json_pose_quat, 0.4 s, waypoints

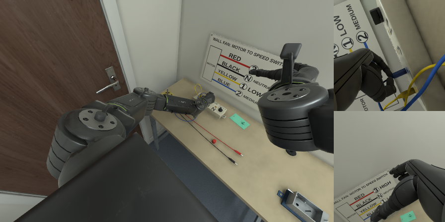R 485 72 470, 63 68 -37, 75 -65 10, 81, tips 13 -10 103, 18 89 104, 3 90 105, -11 90 102, -24 88 86. L 688 302 68, 65 66 -38, -73 68 -5, 0, tips 13 -32 90, 16 -45 92, 5 -38 53, -9 -36 48, -18 -35 43. Camera 106 56 657, 42 45 -79, 72 -69 0
{"right": {"position": [0.485, 0.072, 0.470], "rotation": [0.194, -0.741, -0.372, -0.525], "gripper": 0.081, "thumb": [0.013, -0.010, 0.103], "index": [0.018, 0.089, 0.104], "middle": [0.003, 0.090, 0.105], "ring": [-0.011, 0.090, 0.102], "little": [-0.024, 0.088, 0.086]}, "left": {"position": [0.688, 0.302, 0.068], "rotation": [0.520, -0.343, 0.756, 0.203], "gripper": 0.000, "thumb": [0.013, -0.032, 0.090], "index": [0.016, -0.045, 0.092], "middle": [0.005, -0.038, 0.053], "ring": [-0.009, -0.036, 0.048], "little": [-0.018, -0.035, 0.043]}}

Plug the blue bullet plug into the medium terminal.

{"right": {"position": [0.484, 0.071, 0.471], "rotation": [0.194, -0.740, -0.372, -0.525]}, "left": {"position": [0.688, 0.302, 0.069], "rotation": [0.521, -0.345, 0.755, 0.201], "thumb": [0.016, -0.042, 0.084], "index": [0.018, -0.035, 0.085], "middle": [0.005, -0.038, 0.054], "ring": [-0.009, -0.037, 0.047]}}
